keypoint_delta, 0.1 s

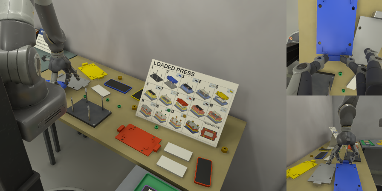R -394 727 1070, 1 100 0, 39 0 92, 33, tips 0 -30 175, 30 100 175, 0 27 178, -30 99 175. Base. Camera 794, 4 58 81, 100 -7 0

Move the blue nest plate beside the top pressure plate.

R492500534503499514490499487t500519494i500500500m500471489r500500500 B500500500
